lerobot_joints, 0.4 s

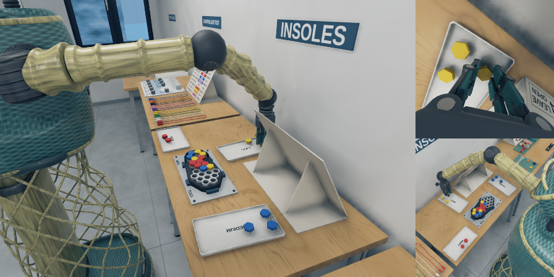R joints 97 14 43 61 -57 -56 19, 930 -116 39, -1 -1 -100, 27 -96 0, 29. Torso joints 808. Base. Camera 329 -1034 641, 28 84 -47, 94 -34 -4
{"j1.pos": 96.7, "j2.pos": 13.5, "j3.pos": 42.6, "j4.pos": 61.3, "j5.pos": -57.5, "j6.pos": -55.9, "j7.pos": 19.1, "grip.pos": 26, "t1.pos": 807.8, "forward.pos": 0.0, "left.pos": 0.0, "turn_left.pos": 0.0}

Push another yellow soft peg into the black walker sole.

{"j1.pos": 97.2, "j2.pos": 13.6, "j3.pos": 42.5, "j4.pos": 61.7, "j5.pos": -57.3, "j6.pos": -56.1, "j7.pos": 19.2, "grip.pos": 16, "t1.pos": 807.8, "forward.pos": 0.0, "left.pos": 0.0, "turn_left.pos": 0.0}
